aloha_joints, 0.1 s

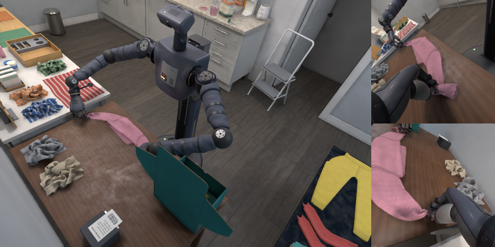R joints 35 58 -43 82 98 -63 -50, 514 -329 26, -11 8 -99, 55 84 0, 0, tips 15 40 125, 22 53 126, 2 49 125, -13 47 121, -28 49 109. L joints 74 57 -103 105 111 -47 -64, 408 177 26, -5 1 -100, 11 99 0, 0, tips 14 -41 125, 22 -51 126, 4 -50 127, -11 -42 119, -28 -49 110. Torso joints 703. Base. Camera 877 757 1057, -56 -43 -71, -69 72 11
[1.294, 0.995, -1.799, 1.835, 1.945, -0.823, -1.125, 0.00, 0.014, -0.041, 0.125, 0.022, -0.051, 0.126, 0.004, -0.050, 0.127, -0.011, -0.042, 0.119, -0.028, -0.049, 0.110, 0.613, 1.015, -0.752, 1.440, 1.712, -1.098, -0.868, 0.00, 0.015, 0.040, 0.125, 0.022, 0.053, 0.126, 0.002, 0.049, 0.125, -0.013, 0.047, 0.121, -0.028, 0.049, 0.109, 0.703, 0.000, 0.000, 0.000]

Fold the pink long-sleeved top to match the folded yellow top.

[1.294, 0.995, -1.799, 1.835, 1.945, -0.824, -1.125, 0.00, 0.019, -0.072, 0.109, 0.019, -0.034, 0.118, 0.005, -0.042, 0.121, -0.012, -0.048, 0.120, -0.029, -0.053, 0.110, 0.613, 1.015, -0.752, 1.440, 1.712, -1.098, -0.868, 0.00, 0.021, 0.084, 0.099, 0.018, 0.025, 0.113, 0.005, 0.040, 0.119, -0.013, 0.047, 0.121, -0.028, 0.049, 0.109, 0.703, 0.000, 0.000, 0.000]
